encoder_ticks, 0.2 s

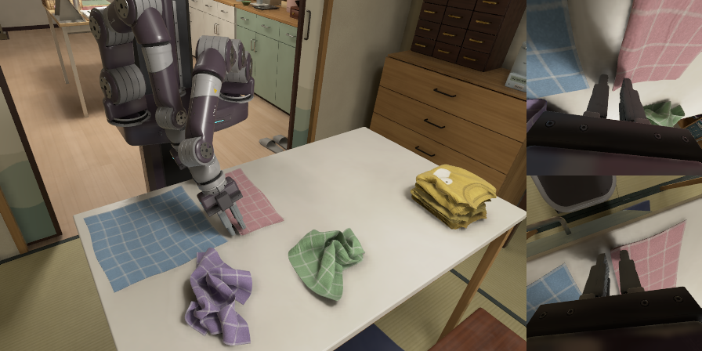R joints -15 0 52 118 79 18 -58, 284 -57 805, 2 33 -95, 7 94 33, 19. L joints -39 62 0 71 -35 48 56, 533 -78 803, 32 28 -90, 7 94 32, 20. Torso joints 625. Base. Camera 1132 -415 1420, -68 47 -56, 55 84 4
1873,2046,2639,3393,2944,2257,1394,19,1599,2757,2048,2853,1655,2596,2687,20,625,0,0,2048

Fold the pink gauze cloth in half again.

1875,2068,2587,3429,2903,2228,1429,19,1597,2750,2046,2855,1683,2577,2677,22,625,0,0,2048
